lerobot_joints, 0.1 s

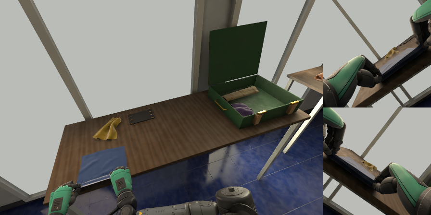R joints 36 46 -83 117 -45 -65 98, 454 -68 43, 66 9 -75, 74 11 66, 0, tips 14 40 125, 19 51 126, 2 46 125, -12 47 122, -27 49 109. L joints -2 39 -40 120 -48 -41 78, 453 106 44, 65 -10 -75, -75 10 -66, 0, tips 14 -38 125, 20 -50 126, 3 -47 125, -13 -47 121, -27 -49 109. Torso joints 325. Base. Camera 60 -213 700, 75 -17 -63, -29 -95 -8
{"right_j1.pos": 35.5, "right_j2.pos": 46.1, "right_j3.pos": -83.0, "right_j4.pos": 117.3, "right_j5.pos": -44.5, "right_j6.pos": -64.8, "right_j7.pos": 97.7, "right_grip.pos": 0, "right_thumb_x.pos": 14.4, "right_thumb_y.pos": 40.3, "right_thumb_z.pos": 124.9, "right_index_x.pos": 19.4, "right_index_y.pos": 51.1, "right_index_z.pos": 125.8, "right_middle_x.pos": 2.5, "right_middle_y.pos": 46.2, "right_middle_z.pos": 124.9, "right_ring_x.pos": -12.1, "right_ring_y.pos": 46.5, "right_ring_z.pos": 121.9, "right_little_x.pos": -27.5, "right_little_y.pos": 49.0, "right_little_z.pos": 109.4, "left_j1.pos": -2.4, "left_j2.pos": 38.5, "left_j3.pos": -40.2, "left_j4.pos": 120.0, "left_j5.pos": -48.4, "left_j6.pos": -41.4, "left_j7.pos": 78.1, "left_grip.pos": 0, "left_thumb_x.pos": 14.4, "left_thumb_y.pos": -37.7, "left_thumb_z.pos": 125.0, "left_index_x.pos": 20.1, "left_index_y.pos": -50.5, "left_index_z.pos": 125.5, "left_middle_x.pos": 3.0, "left_middle_y.pos": -47.2, "left_middle_z.pos": 125.4, "left_ring_x.pos": -12.7, "left_ring_y.pos": -46.7, "left_ring_z.pos": 121.4, "left_little_x.pos": -27.3, "left_little_y.pos": -48.8, "left_little_z.pos": 109.3, "t1.pos": 324.8, "forward.pos": 0.0, "left.pos": 0.0, "turn_left.pos": 0.0}

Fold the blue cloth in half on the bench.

{"right_j1.pos": 38.1, "right_j2.pos": 47.2, "right_j3.pos": -81.2, "right_j4.pos": 119.6, "right_j5.pos": -35.9, "right_j6.pos": -63.5, "right_j7.pos": 92.7, "right_grip.pos": 0, "right_thumb_x.pos": 18.4, "right_thumb_y.pos": 70.9, "right_thumb_z.pos": 110.4, "right_index_x.pos": 19.5, "right_index_y.pos": 32.9, "right_index_z.pos": 117.8, "right_middle_x.pos": 5.0, "right_middle_y.pos": 39.3, "right_middle_z.pos": 121.0, "right_ring_x.pos": -12.1, "right_ring_y.pos": 46.6, "right_ring_z.pos": 122.0, "right_little_x.pos": -27.1, "right_little_y.pos": 49.4, "right_little_z.pos": 109.3, "left_j1.pos": 2.0, "left_j2.pos": 40.4, "left_j3.pos": -40.8, "left_j4.pos": 122.1, "left_j5.pos": -36.6, "left_j6.pos": -44.7, "left_j7.pos": 70.6, "left_grip.pos": 0, "left_thumb_x.pos": 18.1, "left_thumb_y.pos": -69.0, "left_thumb_z.pos": 110.2, "left_index_x.pos": 19.4, "left_index_y.pos": -33.6, "left_index_z.pos": 117.6, "left_middle_x.pos": 4.9, "left_middle_y.pos": -38.4, "left_middle_z.pos": 120.6, "left_ring_x.pos": -12.7, "left_ring_y.pos": -46.6, "left_ring_z.pos": 121.4, "left_little_x.pos": -27.4, "left_little_y.pos": -48.7, "left_little_z.pos": 109.3, "t1.pos": 324.8, "forward.pos": -0.1, "left.pos": 0.2, "turn_left.pos": 0.0}
